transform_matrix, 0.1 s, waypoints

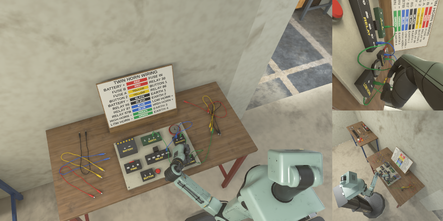R 501 54 96, 5 -75 -66, 100 2 5, 9, tips 22 37 129, 24 76 130, 8 52 89, -14 48 80. Base. Camera -84 447 1574, 52 -21 -83, -33 -94 3
matrix: 0.026 0.998 0.053 0.501 0.657 0.022 -0.753 0.054 -0.753 0.055 -0.656 0.096; gripper: 0.009; thumb: 0.022 0.037 0.129; index: 0.024 0.076 0.130; middle: 0.008 0.052 0.089; ring: -0.014 0.048 0.080
base: 0.000 0.000 0.000

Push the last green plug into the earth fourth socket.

matrix: 0.023 0.999 0.050 0.501 0.707 0.019 -0.707 0.061 -0.707 0.051 -0.706 0.111; index: 0.024 0.077 0.130; middle: 0.007 0.053 0.090; ring: -0.014 0.048 0.079
